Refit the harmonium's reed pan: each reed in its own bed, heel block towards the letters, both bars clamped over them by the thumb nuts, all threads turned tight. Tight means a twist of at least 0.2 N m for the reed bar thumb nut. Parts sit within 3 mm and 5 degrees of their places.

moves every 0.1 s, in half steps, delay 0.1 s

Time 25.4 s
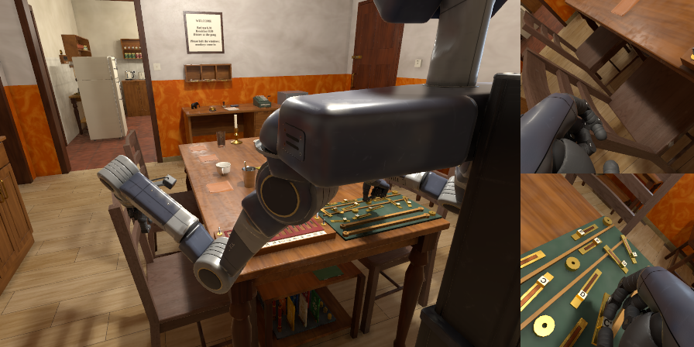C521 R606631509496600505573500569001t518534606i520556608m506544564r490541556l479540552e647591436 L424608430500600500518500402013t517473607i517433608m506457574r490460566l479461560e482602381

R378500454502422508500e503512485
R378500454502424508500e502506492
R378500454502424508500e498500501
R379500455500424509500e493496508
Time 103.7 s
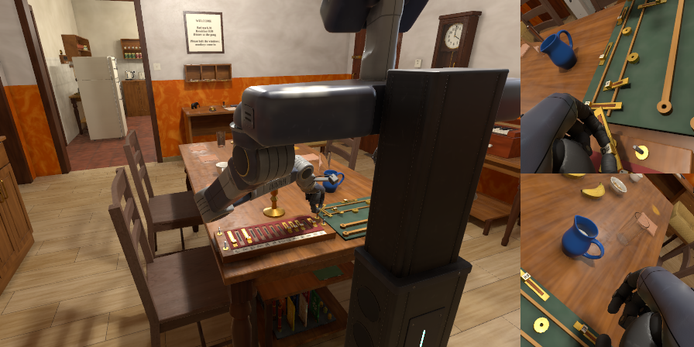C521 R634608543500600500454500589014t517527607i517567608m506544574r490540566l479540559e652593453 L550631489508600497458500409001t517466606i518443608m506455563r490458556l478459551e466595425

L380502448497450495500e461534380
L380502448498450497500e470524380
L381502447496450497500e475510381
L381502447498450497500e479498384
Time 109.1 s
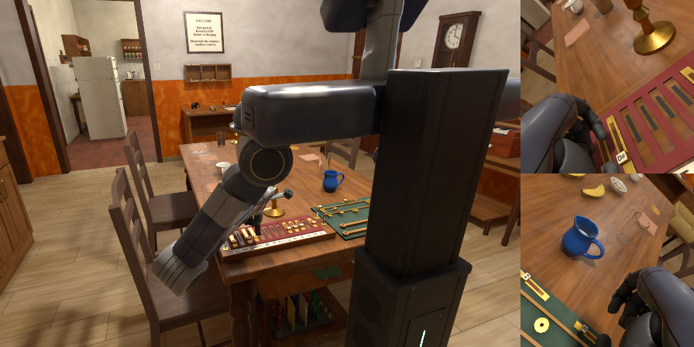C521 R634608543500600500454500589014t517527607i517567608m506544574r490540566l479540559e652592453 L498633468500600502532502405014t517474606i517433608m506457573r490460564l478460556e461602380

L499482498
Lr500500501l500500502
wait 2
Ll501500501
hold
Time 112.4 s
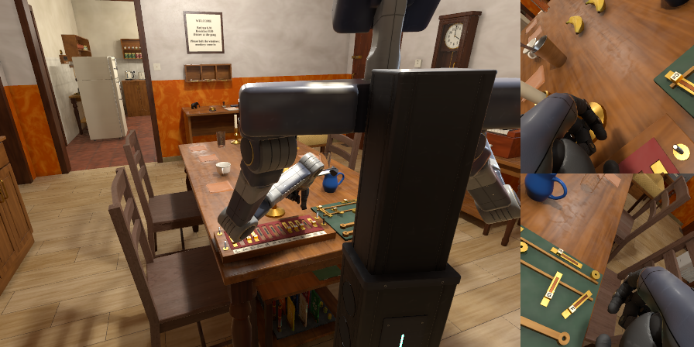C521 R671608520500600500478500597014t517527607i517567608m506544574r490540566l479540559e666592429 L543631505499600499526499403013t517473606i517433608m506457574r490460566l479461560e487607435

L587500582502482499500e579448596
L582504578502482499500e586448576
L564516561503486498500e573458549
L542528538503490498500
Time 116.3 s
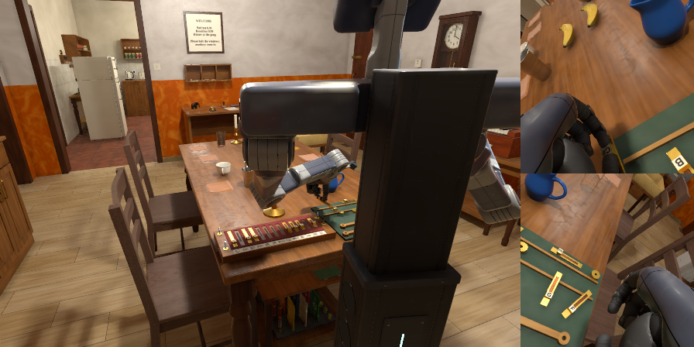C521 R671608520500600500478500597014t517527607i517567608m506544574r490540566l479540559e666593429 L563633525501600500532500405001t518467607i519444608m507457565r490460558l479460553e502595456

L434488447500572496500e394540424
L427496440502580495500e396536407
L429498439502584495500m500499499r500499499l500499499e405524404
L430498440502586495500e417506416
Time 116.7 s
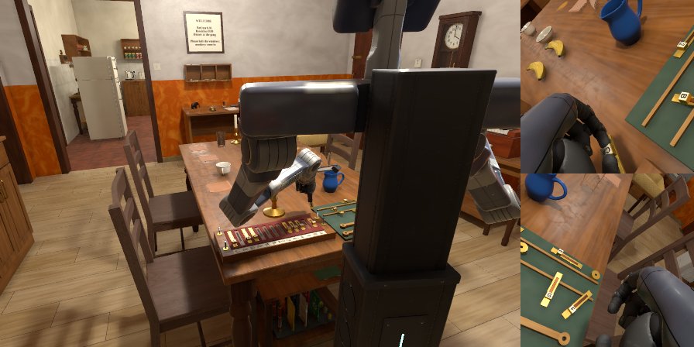C521 R671608520500600500478500597014t517527607i517567608m506544574r490540566l479540559e666593429 L549631513504600500476501403002t518467607i519444608m507456563r490459557l478459552e479603437

L428500441499586494500
L426500441497586495500r500498499
L426500441495586496500
L426500441495584496500
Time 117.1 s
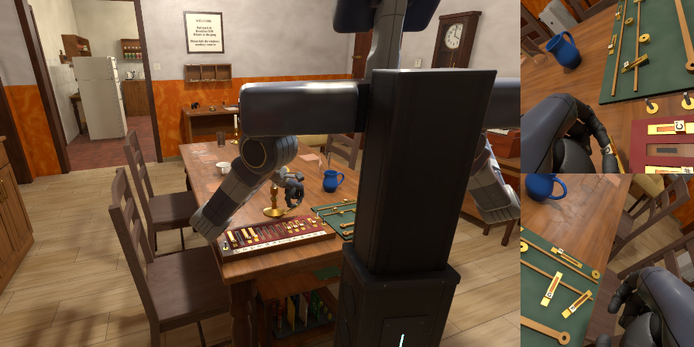C521 R671608520500600500478500597014t517527607i517567608m506544574r490540566l479540559e666592429 L533631500506600497422503438002t518467607i519444608m507455563r490457556l478458551e464599425

L427500442495584496500
L427500442494586497500
L427498442492586498500
L428498441493586499500e476458534
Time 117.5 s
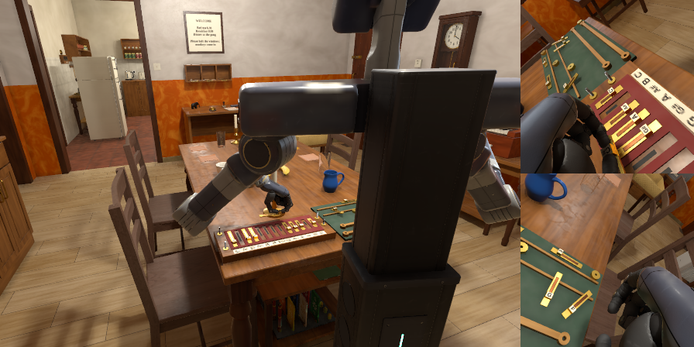C521 R671608520500600500478500597014t517527607i517567608m506544574r490540566l479540559e666592429 L518631487505599491400505498002t518467607i519444608m507455563r490457556l478458551e457592426

L428500441493586499500e476456534
L428498441492586502500e469438538
L428498441493586504500e460412543
L429500443493584504500e463398544
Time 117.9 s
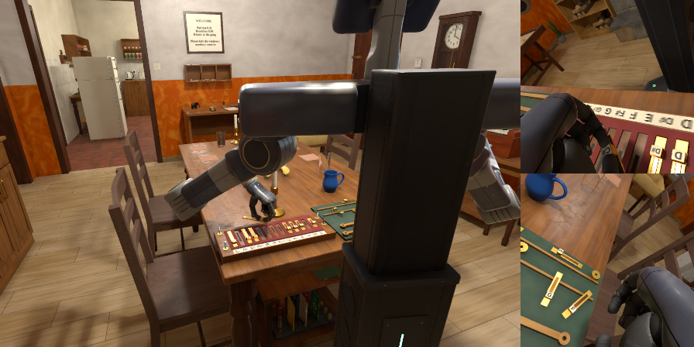C521 R671608520500600500478500597014t517527607i517567608m506544574r490540566l479540559e666593429 L502631474497599486420506560002t518467607i519444608m507455563r490457556l478458551e449578433

L436504446491576505500e476402543
L446512457489562509500e493422545
L465526474488542511500e512452550
L483530489486524512500e523476549
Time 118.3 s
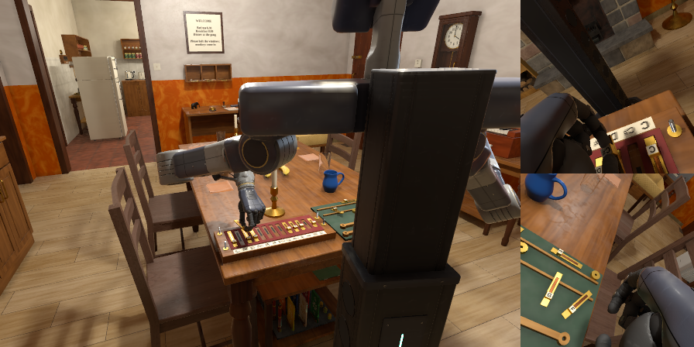C521 R671608520500600500478500597014t517527607i517567608m506544574r490540566l479540559e666592429 L490633463487598485457508590002t518467607i519444608m507455563r490457556l478458551e446564439

L492526498491510512500e523496537
L497518499495504507500e516506521
L501508497497500504500
hold
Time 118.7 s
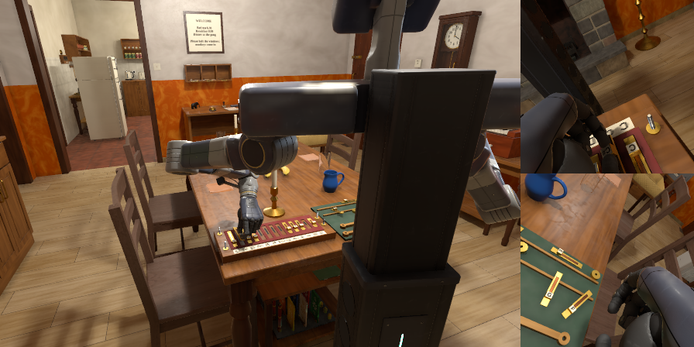C521 R671608520500600500478500597014t517527607i517567608m506544574r490540566l479540559e666593429 L487639462478595479467513593002t518467607i519444608m507455563r490457556l478458551e450562447

hold
hold
hold
L499500498503504498500
L499500498507506496500
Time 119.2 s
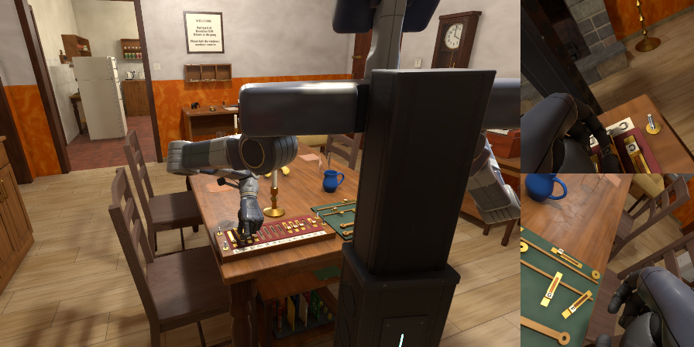C521 R671608520500600500478500597014t517527607i517567608m506544574r490540566l479540559e666593429 L487639462478595479467512593002t518467607i519444608m507455563r490457556l478458551e450562446

L501500497505504497500
L501502497
L499506498
L499508498
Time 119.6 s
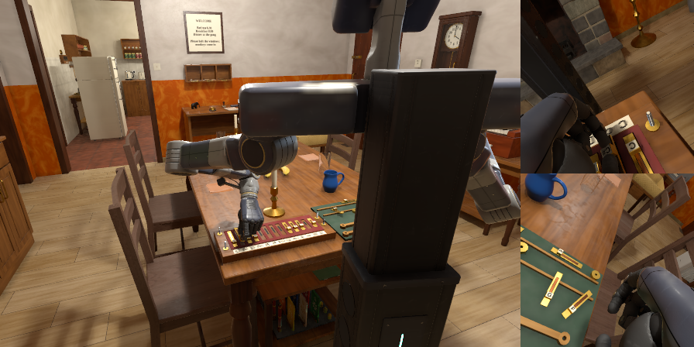C521 R671608520500600500478500597014t517527607i517567608m506544574r490540566l479540559e666593429 L488640462479596483469510595002t518467607i519444608m507455563r490457556l478458551e450562446

L499508498
L499506498
L500506500503500501500
L501504502505500502500
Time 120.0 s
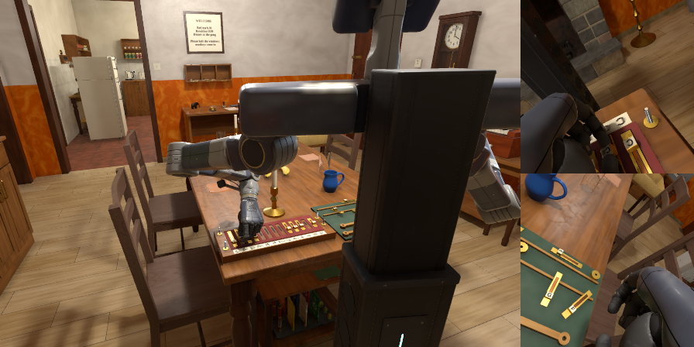C521 R671608520500600500478500597014t517527607i517567608m506544574r490540566l479540559e666593429 L487642462479596483469510595002t518467607i519444608m507455563r490457556l478458551e450563446

L500504500508500502500
L500504500508500502500
L502502499507500496500t499493496
L502500499506500490500
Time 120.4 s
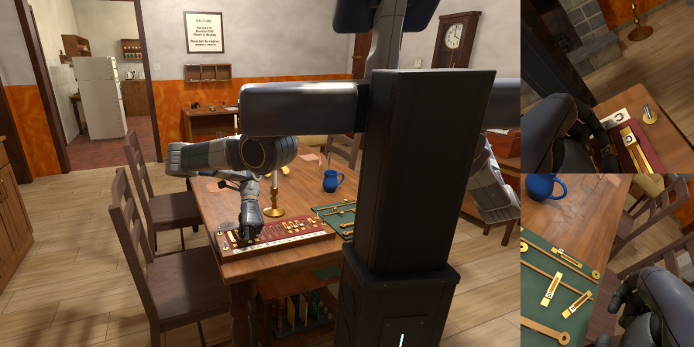C521 R671608520500600500478500597014t517527607i517567608m506544574r490540566l479540559e666593429 L488643462478597488469505595002t518467607i519444608m507455563r490457556l478458551e449563444

L499500498508500482500
L497500499510500474500e479498466
L496502497509500472500
L496504497509500475500
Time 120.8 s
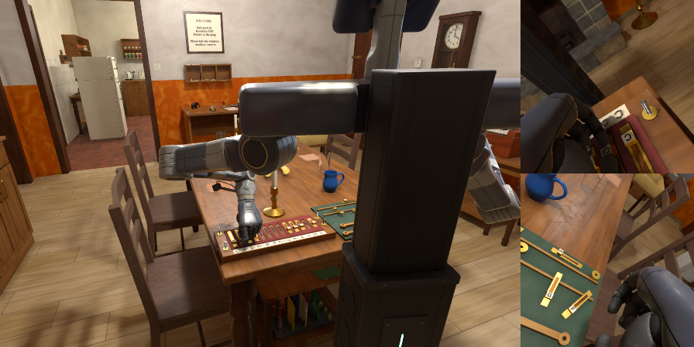C521 R671608520500600500478500597014t517527607i517567608m506544574r490540566l479540559e666592429 L488643462493600494470503595002t518467607i519444608m507455563r490457556l478458551e444563437

L496502497507500484500i502511493
hold
hold
hold
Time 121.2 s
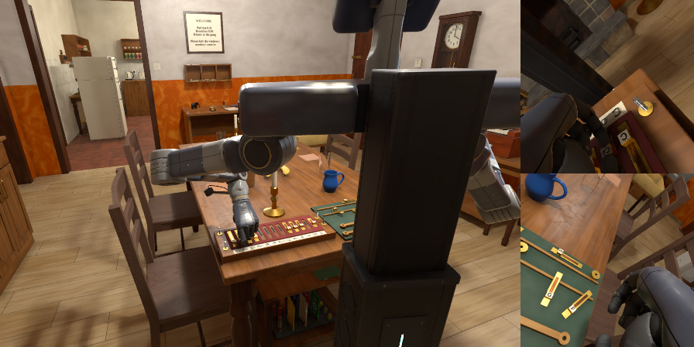C521 R671608520500600500478500597014t517527607i517567608m506544574r490540566l479540559e666592429 L488643462503600498470502595002t518467607i519444608m507455563r490457556l478458551e443564433

R480504504500510500500 Lt499497498i500505497
R457512513500524500500 L499500498499500498500t499500500i500501500
R428522522500542500500 L499498498t500502500i500499500
R402530529500558500500 Lt500503500i500497500
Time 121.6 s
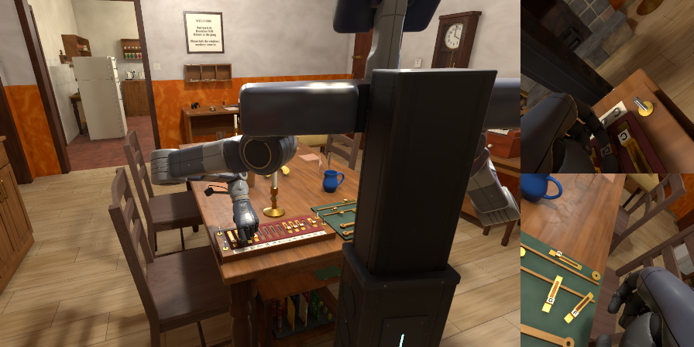C521 R665610522500600500491500600014t517527607i517567608m506544574r490540566l479540559e662597430 L488643462503600498470503595002t518467607i519444608m507455563r490457556l478458551e443564433

R387534535500568500500 L499498498t500504500i500496500
R382536538500572500500 L499494498t500507500i499490499m500501503r500501502l500501501
R380536539502574499500e443502575 L499482498t500505500m500501507r500504504l501503503
R379538538502574499500e439488589 L499470498501498502500t500502500i499494500m500502507r500501505l501502505
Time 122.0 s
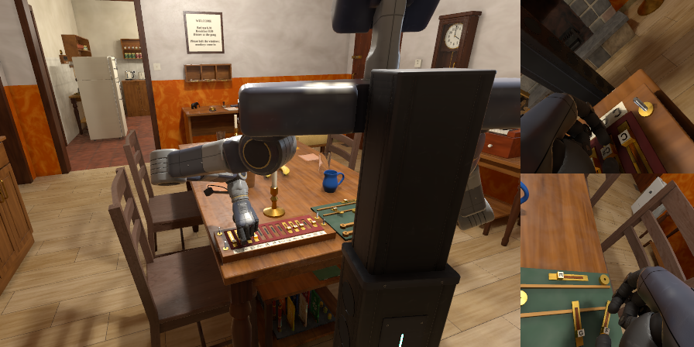C521 R639618531499600499542501591014t517527607i517567608m506544574r490540566l479540559e649601442 L488642462504600498470503595012t518473607i519437608m507456564r490457557l478459551e442563433

R380536539502572499500 L497456502502492503500i499498500m500501507r500501503l500501503
R382538538500572500500 L489446509502482503500m500500505r500499505l500500502
R390538536500568500500 L476450518501460502500l500500502e484474475
R400542530502560499500 L461458529501440502500
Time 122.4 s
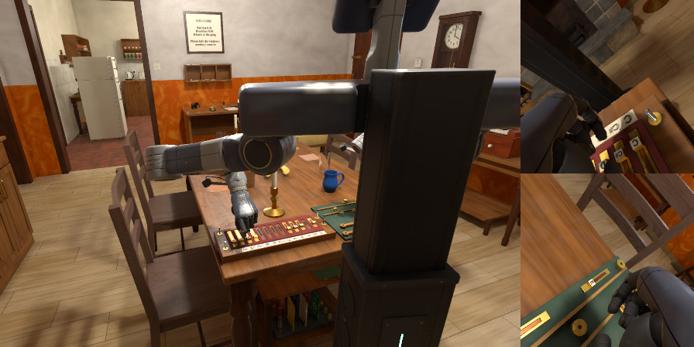C521 R613627540500600499584500555014t517527607i517567608m506544574r490540566l479540559e629595463 L486632464502600499460501592014t518474607i518433608m507457573r490459562l478461555e439558429

R427548520502542499500 L451466536500426500500r500500502
R457550510501524502500 L449472540500418500500l500500502e487500452
R483542503501512502500 L448474543500414500500r500501501e489496456
R499530498 L448474543501414502500r500501501e490496453
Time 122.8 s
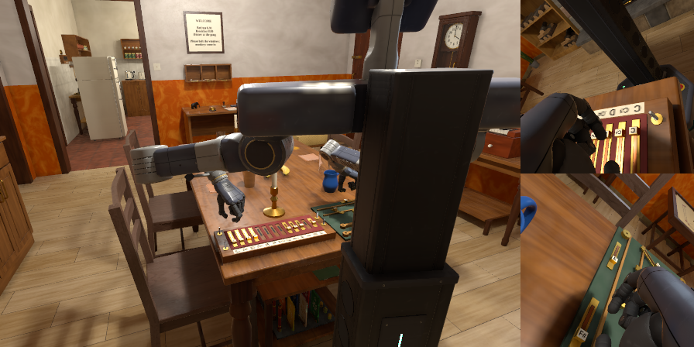C521 R599638544500600500596500529014t517527607i517567608m506544574r490540566l479540559e615590469 L474625473501600500415501553014t518474607i518433608m507456574r490459565l478461558e436557418

R503514498 L447474541501416502500l501500501e492498456
L445474542501416502500m500500501e495498457
R502498499 L446474544500414500500e495494459
L448474543500414500500e496492461
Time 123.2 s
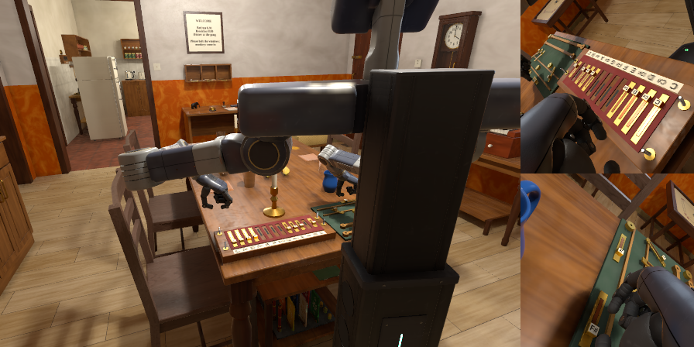C521 R599641544500600500596500528014t517527607i517567608m506544574r490540566l479540559e614590469 L462619483501600500401501489014t518474607i517433608m507456574r490460566l479461559e435556408

L448474543501416502500e497488465
L448474543501416502500e497480470
L448472543501414502500e497474474
L448474543501416502500e497466486
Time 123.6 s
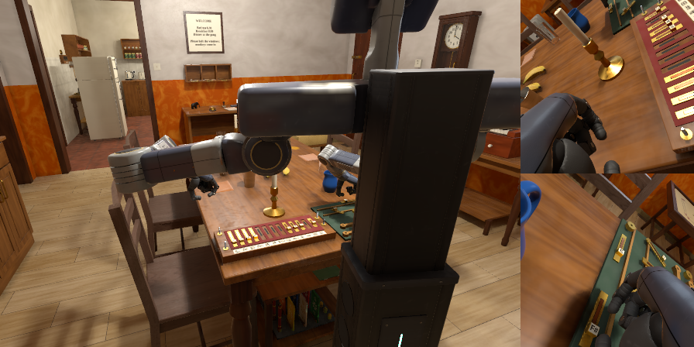C521 R599641544500600500596500529014t517527607i517567608m506544574r490540566l479540559e614590469 L449614493500600500428500430014t518474607i517433608m507456574r490460566l479461559e434551401

L452476541500420500500e496452497
L454478537500426500500e496444509
L467480527501444502500
L482486517501464502500
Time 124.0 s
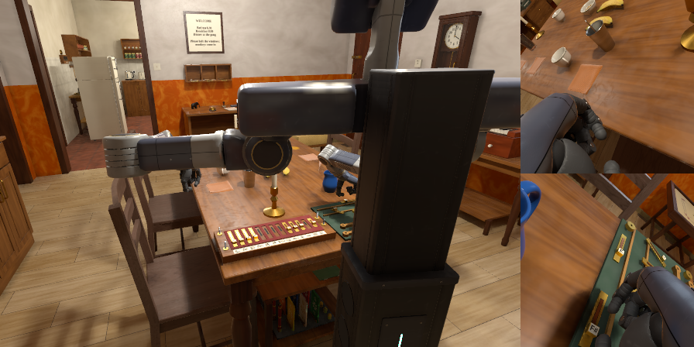C521 R599641544500600500596500529014t517527607i517567608m506544574r490540566l479540559e614590469 L438609502501600500480500402014t518474607i517433608m507456574r490460566l479461559e433540401

L493494508501482502500
hold
hold
hold
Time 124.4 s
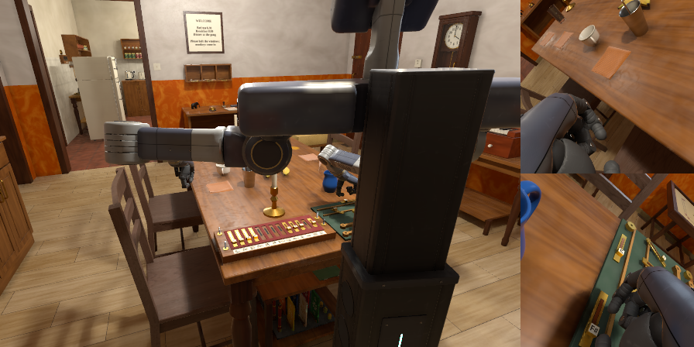C521 R599641544500600500596500529014t517527607i517567608m506544574r490540566l479540559e614590469 L436608504500600500492500400014t518474607i517433608m507456574r490460566l479461559e433538402

hold
hold
L505498497
L507498496
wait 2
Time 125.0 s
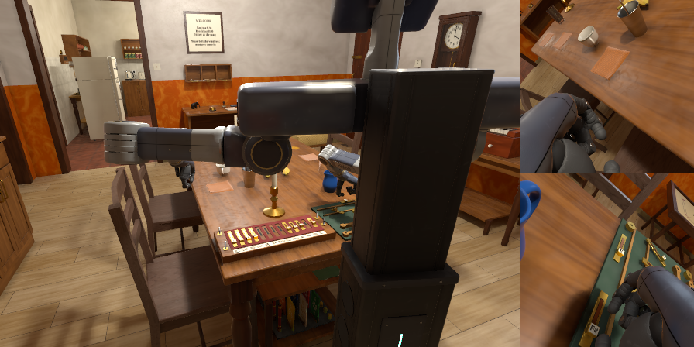C521 R599641544500600500596500529014t517527607i517567608m506544574r490540566l479540559e614590469 L437608504500600500491500400014t518474607i517433608m507456574r490460566l479461559e434538402

R502512499
R502526499i500499500
R502530499501498502500t500503499i500497499m500500499r500500499l500500499
R502528499t500502500i500498500m499500500r500501500l500499500
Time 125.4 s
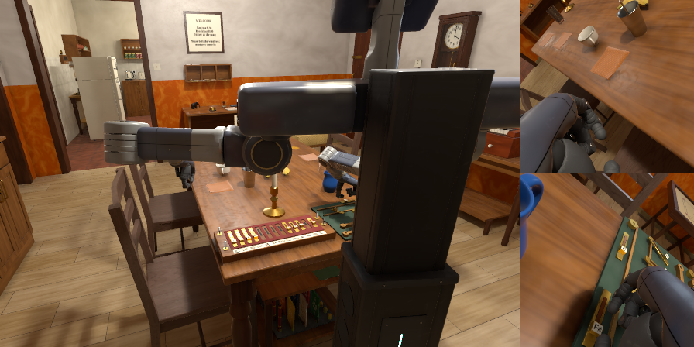C521 R599645544500600500596500529014t517527607i517567608m506544574r490540566l479540559e614591468 L437608504500600500491500400014t518474607i517433608m507456574r490460566l479461559e434538402

R501522497t500503499i500497499
R501512497t500502500i500497500m500500501r500500501
R502504499t500503500i500495500
Rt500503500
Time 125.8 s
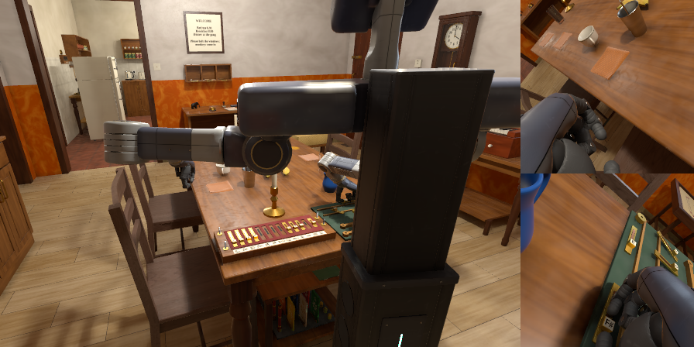C521 R599649544500600500596500529009t517530606i518564607m506543574r490540566l479539560e613591468 L437608504500600500491500400014t518474607i517433608m507456574r490460566l479461559e434538402

Rt500503500i500496501
Rt500503500i500496501
Ri500495500
Rt501498500i501495500
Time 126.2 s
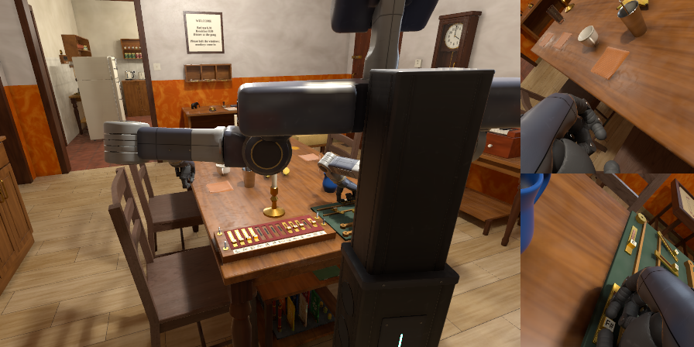C521 R599649544500600500596500529003t517533607i518559608m506544574r490540566l479539560e613591468 L437608504500600500491500400014t518474607i517433608m507456574r490460566l479461559e433538402

Rt500499500i500499500
Rt501503498i501497498m500500499r500500499
Rt501508496i501495497m500500497r500500497l500500498
Rt501510495i501493496l501500497
R501496497m500500497r500500497
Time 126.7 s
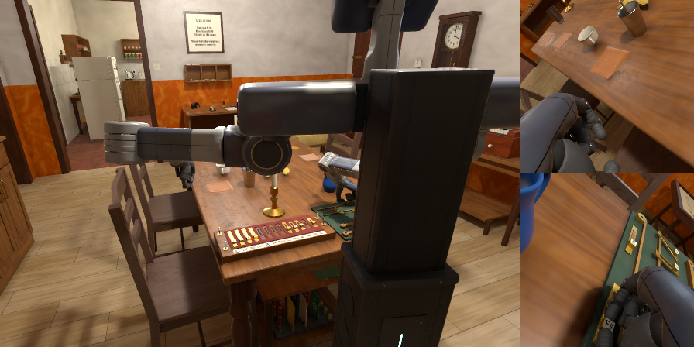C521 R599649544500600500596500529002t518533606i519557607m506544573r490540565l479539559e613591468 L437608504500600500491500400014t518474607i517433608m507456574r490460566l479461559e433538402

R501490497t501510496i502491496m500500497r500500497l501501497
R503474498m500500497r500500497
R502458499t501509496m500500497r500500497l500500498
R500442496m500500497r500500497l500500498
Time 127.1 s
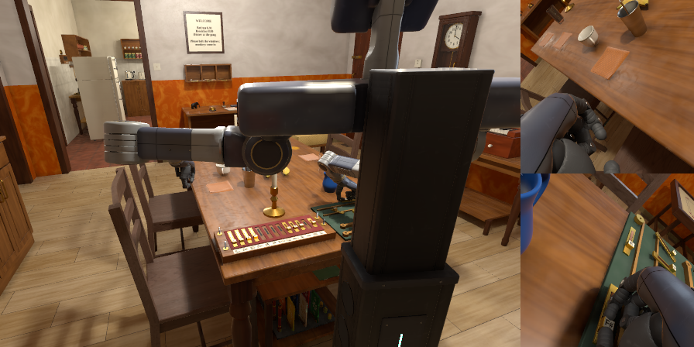C521 R599646544500600500596500530001t518534606i520557608m506544569r490540562l479539555e614591468 L437608504500600500491500400014t518474607i517433608m507456574r490460566l479461559e434538402

R492434490500496500500e514490508
R475444475500484500500m500500497r500501497l500501498
R452462456503472501500
R430480436504460503500i500491494m500500497l500501498
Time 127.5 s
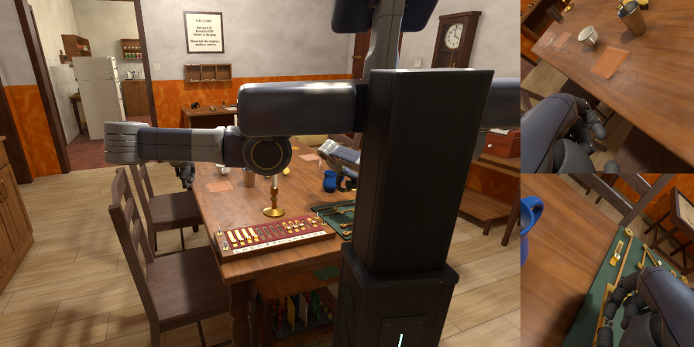C521 R594633541499600501593500538001t518534606i520557608m506544566r491541558l479540553e617593467 L437608504500600500491500400014t518474607i517433608m507456574r490460566l479461559e434538402

R416492423504452503500m500501498r499501499
R409498418504448503500
R407500419505446504500e504528466
R407500419503446505500m500501499r500501499l500501499e503522473
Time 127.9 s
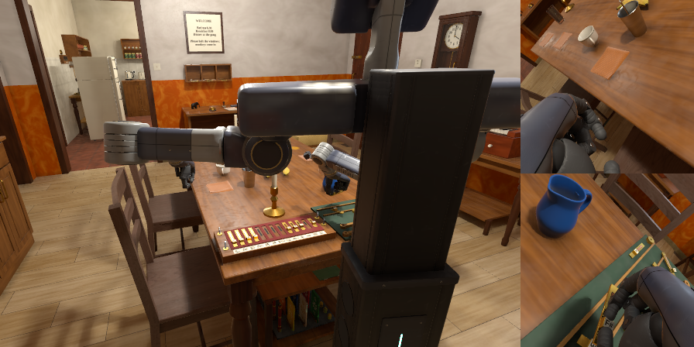C521 R575631524497600504572500569002t518534606i519557608m506545563r490541557l478541551e619601457 L437608504500600500491500400014t518474607i517433608m507456574r490460566l479461559e434538402

R409500418501448506500e497520474
R409500418501448506500e493516479
R409500418501448506500e491510484
R407500419501448506500
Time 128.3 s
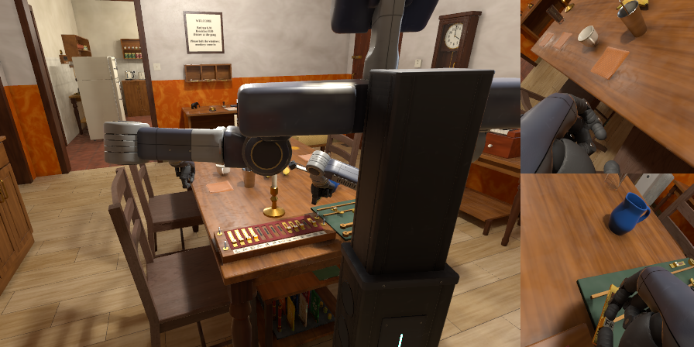C521 R553631506491600503538500592002t518534606i519557608m506545562r490542556l478542551e618605452 L437608504500600500491500400014t518474607i517433608m507456574r490460566l479461559e434538402

R408498421501446506500
R410498420499446507500 L502498499
R410500420499448507500e481496506
R416504428499452507500e483494510
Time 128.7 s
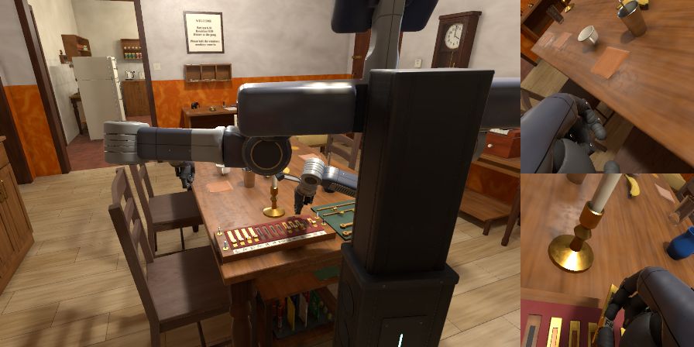C521 R532631487487599499498501600002t518534606i519557608m506545562r490542556l478542550e613605452 L437608504500600500491500400014t518474607i517433608m507456574r490460566l479461559e433538402

R428512437497458511500e486498503
R452524456496472514500
R476532477495484516500
R493530492494494515500
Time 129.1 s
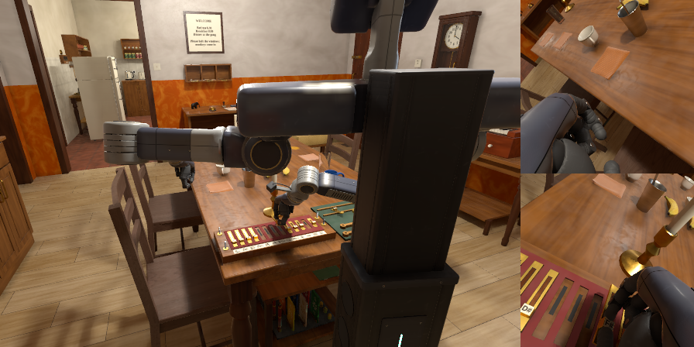C521 R518635475480598493471501596002t518534606i519557608m506545562r490542556l478542550e613607450 L437608504500600500491500400014t518474607i517433608m507456574r490460566l479461559e433538402

R503522498496500509500
R504512500498500505500
hold
hold
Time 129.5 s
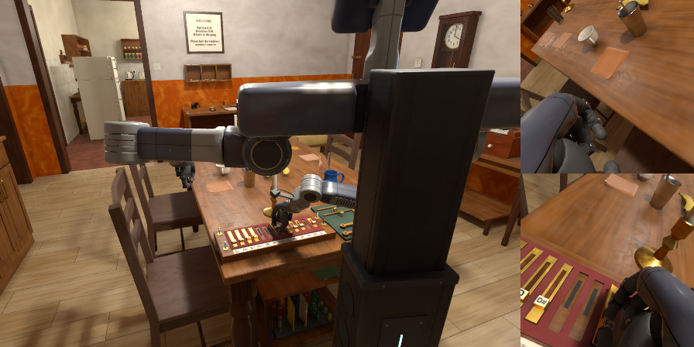C521 R517639475474596490469502595002t518534606i519557608m506545562r490542556l478542550e616609446 L437608504500600500491500400014t518474607i517433608m507456574r490460566l479461559e433538402

hold
R500500500502502499500
R500502500503502496500
R502506499503502496500
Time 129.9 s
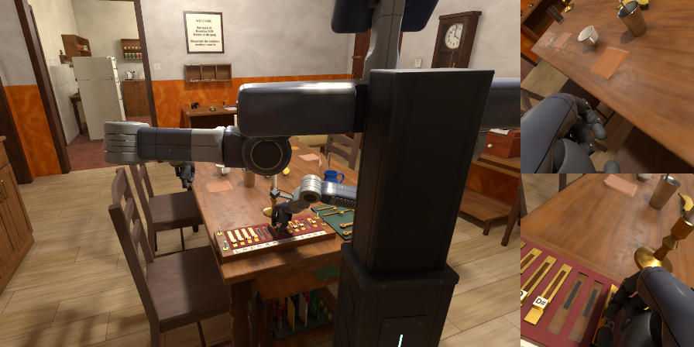C521 R517640475475596491470501595002t518534606i519557608m506545562r490542556l478542550e615609447 L437608504500600500491500400014t518474607i517433608m507456574r490460566l479461559e433538402

R503508501
R502508499
R502508499
R502506499503500501500
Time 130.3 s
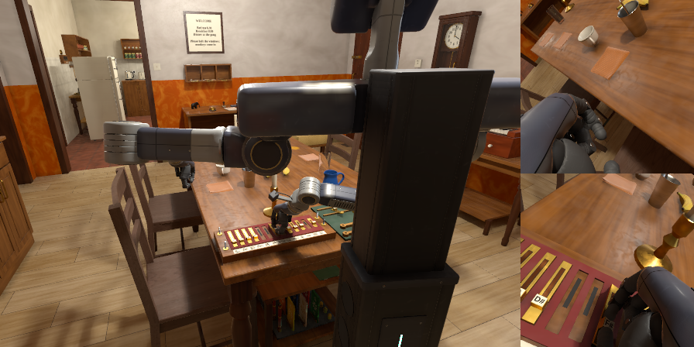C521 R517642475476597492470501595002t518534606i519557608m506545562r490542556l478542550e615609447 L437608504500600500491500400014t518474607i517433608m507456574r490460566l479461559e433538402

R503502501506500503500
R503502501508500502500
R504502500508500502500
R504500500508500498500
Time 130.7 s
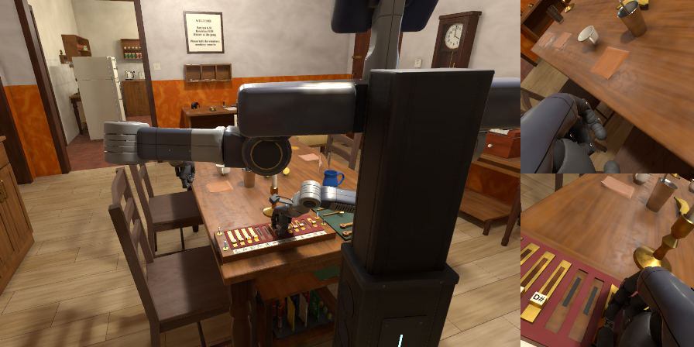C521 R517643476475597497470495595002t517534606i519557608m506545562r490542556l478542550e616610444 L437608504500600500491500400014t518474607i517433608m507456574r490460566l479461559e433538402

R504498500507500492500
R502500499506500483500
R499502498509500475500
R496502497511500471500
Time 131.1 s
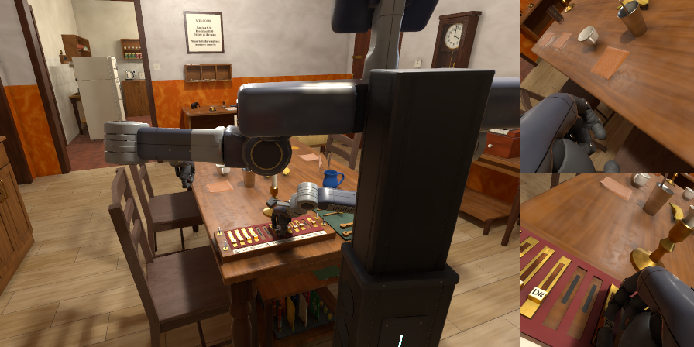C521 R518643476487599502469494595002t518534606i519557608m506545562r490542556l478542550e611608449 L437608504500600500491500400014t518474607i517433608m507456574r490460566l479461559e433538402

R496502497510500474500e453474535
R498502497505500484500
hold
hold
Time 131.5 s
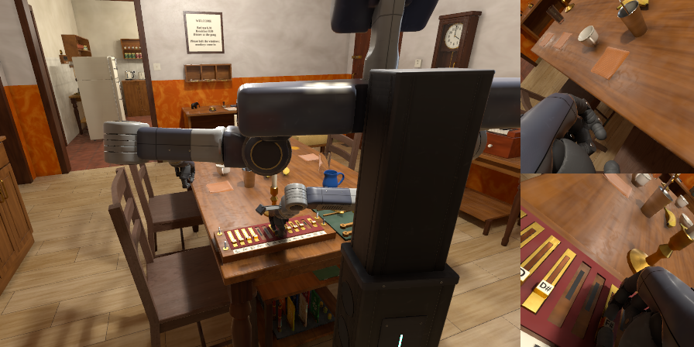C521 R517643476500600507469494595002t518534606i519557608m506545562r490542556l478542550e604604453 L437608504500600500491500400014t518474607i517433608m507456574r490460566l479461559e434538402

Rt501506497i501493495r500501500
R502500499t500502499i500497499r500501500
Rt500499500i500501500r500499500
R502498499t500497500i500502500r500499500
R502496499t500496501i500504500
R502494499t500495501i500504500
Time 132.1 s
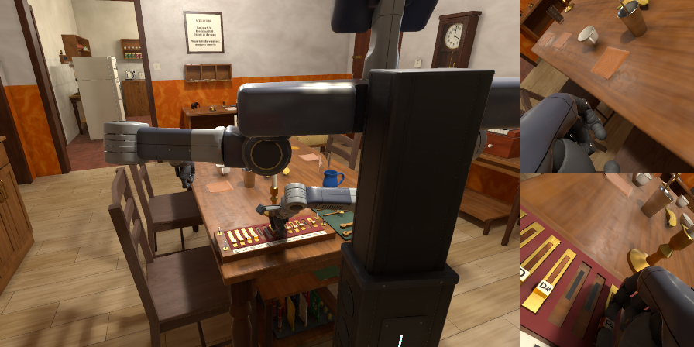C521 R517643476500600507468494595006t517531606i518559608m506545562r490542556l478542550e604604453 L437608504500600500491500400014t518474607i517433608m507456574r490460566l479461559e433538402

R501482497t500494501i499508500m500499505r500500503l501498502
R503470498498500501500t500497500m500499506r500499503l500498505
R512458505496502500500t500499499m500500506r500499507l500499504
R525450516496508500500m500500506l500499506
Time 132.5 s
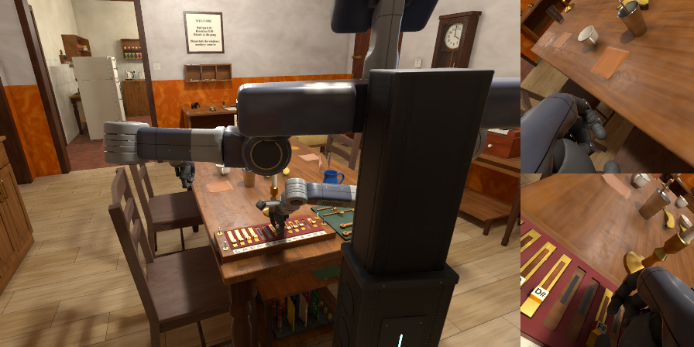C521 R518637476500600505469495595014t517527607i518566608m506545568r490541560l478540554e604603455 L437608504500600500491500400014t518474607i517433608m507456574r490460566l479461559e433538402

R551460534496518500500m500499505
R577476548496528500500m500499504r500499503l501499504e538504499
R595488559498536501500m500499503r500500502e548508492
R604496568500538500500r500500502e551512485
